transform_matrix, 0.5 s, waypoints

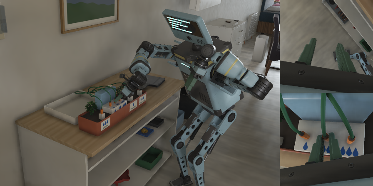R 656 -39 141, 50 -42 -76, -66 -75 -2, 12. L 416 332 339, 34 -16 -93, -39 -92 1, 43. Base. Camera 1331 1457 905, -45 -80 -40, -88 47 5
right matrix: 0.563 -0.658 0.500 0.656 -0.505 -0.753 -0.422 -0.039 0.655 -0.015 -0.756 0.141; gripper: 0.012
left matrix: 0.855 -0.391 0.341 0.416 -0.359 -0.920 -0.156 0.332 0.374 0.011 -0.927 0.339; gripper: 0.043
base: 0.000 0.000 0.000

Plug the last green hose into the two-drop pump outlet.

right matrix: 0.587 -0.656 0.474 0.657 -0.511 -0.755 -0.411 -0.040 0.628 -0.001 -0.778 0.126; gripper: 0.000
left matrix: 0.856 -0.391 0.338 0.419 -0.359 -0.920 -0.155 0.332 0.372 0.012 -0.928 0.339
